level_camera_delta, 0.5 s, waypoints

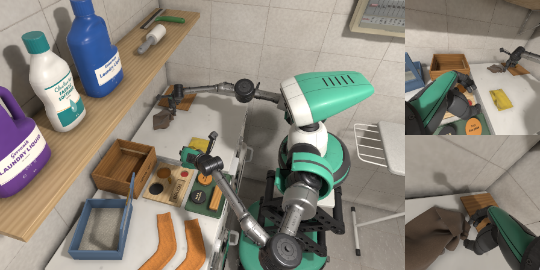R -169 1000 1235, -1 100 2, -31 -2 95, 38, tips 15 20 125, 24 73 126, 6 74 125, -9 39 63, -21 39 56. L -30 832 744, 19 71 68, 96 1 -28, 36, tips 15 -22 124, 24 -72 125, 6 -72 126, -10 -40 66, -22 -39 59. Base. Camera 1043, 0 70 71, 100 0 0

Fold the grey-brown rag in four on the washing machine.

R500482500500500500502t500499500i499501500m500500500r500501502l500500503 L500501500500500500501t500500500i500500500m500499500r500500500l500500500
